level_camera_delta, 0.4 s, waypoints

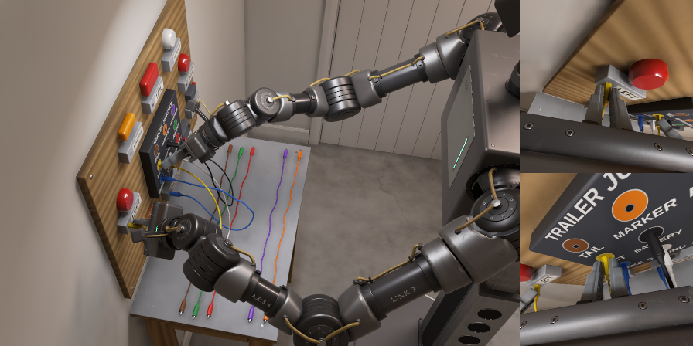R -214 1028 864, -81 56 -17, 16 49 86, 11. L -255 1007 662, -70 55 46, 17 -49 85, 11. Base. Camera 2198, 1 78 63, 100 -1 0

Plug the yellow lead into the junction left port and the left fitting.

R494500501499500501489 L494501500501500500495 B500500500
